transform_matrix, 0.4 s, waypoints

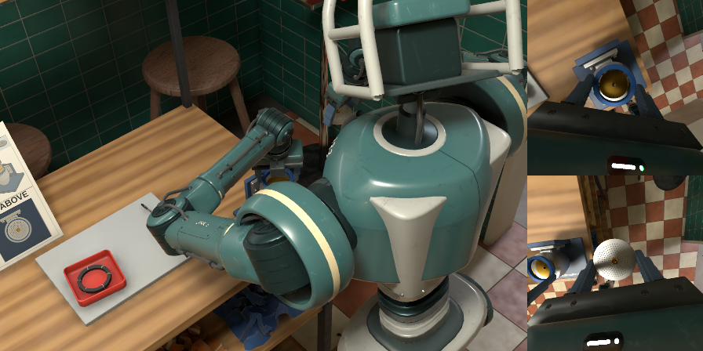R 448 -300 190, 28 2 -96, 8 -100 0, 68. L 436 -92 129, 24 -20 -95, -64 -77 1, 72. Base. Camera -403 612 1172, 57 -45 -69, -66 -75 -5
right matrix: 0.957 0.080 0.279 0.448 0.076 -0.997 0.023 -0.300 0.280 -0.001 -0.960 0.190; gripper: 0.068
left matrix: 0.733 -0.638 0.236 0.436 -0.604 -0.770 -0.205 -0.092 0.312 0.007 -0.950 0.129; gripper: 0.072
base: 0.000 0.000 0.000

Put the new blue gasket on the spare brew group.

right matrix: 0.957 0.080 0.279 0.447 0.076 -0.997 0.023 -0.300 0.280 0.000 -0.960 0.190; gripper: 0.058
left matrix: 0.734 -0.636 0.236 0.435 -0.602 -0.771 -0.205 -0.091 0.313 0.008 -0.950 0.124; gripper: 0.062
